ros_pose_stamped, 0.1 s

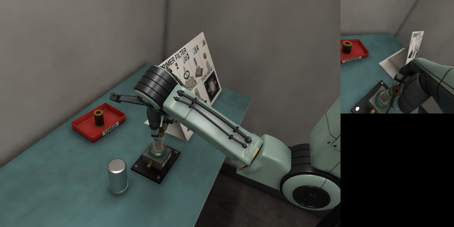R 449 -172 146, -1 0 -100, -1 -100 0, 27, tips 20 32 148, 31 77 150, 8 78 150, -13 52 67. Camera 326 337 636, 14 -77 -63, -96 -25 9
pose: {position: {x: 0.4494, y: -0.1723, z: 0.1462}, orientation: {x: -1.000, y: 0.005, z: 0.003, w: 0.001}}
gripper: {position: 0.0267}
thumb: {thumb_x: 0.0199, thumb_y: 0.0318, thumb_z: 0.1484}
index: {index_x: 0.0313, index_y: 0.0769, index_z: 0.1504}
middle: {middle_x: 0.0085, middle_y: 0.0783, middle_z: 0.1499}
ring: {ring_x: -0.0135, ring_y: 0.0522, ring_z: 0.0672}

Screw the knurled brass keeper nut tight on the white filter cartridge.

pose: {position: {x: 0.4485, y: -0.1722, z: 0.1465}, orientation: {x: -0.987, y: -0.161, z: 0.001, w: 0.002}}
gripper: {position: 0.0388}
thumb: {thumb_x: 0.0189, thumb_y: 0.0261, thumb_z: 0.1483}
index: {index_x: 0.0304, index_y: 0.0850, index_z: 0.1499}
middle: {middle_x: 0.0085, middle_y: 0.0848, middle_z: 0.1499}
ring: {ring_x: -0.0135, ring_y: 0.0497, ring_z: 0.0722}
